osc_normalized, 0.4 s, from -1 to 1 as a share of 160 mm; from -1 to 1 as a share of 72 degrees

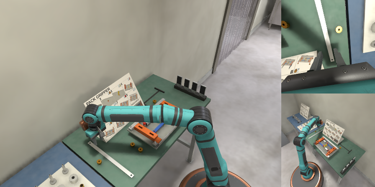R 701 395 112, 0 0 -100, 1 100 0, 36. Base. Camera -21 850 1130, 50 -59 -63, -77 -63 -2

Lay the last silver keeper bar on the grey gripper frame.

[-0.328, 0.003, -0.133, 0.000, 0.000, 0.000, 0.34, 0.000, 0.000, 0.000]
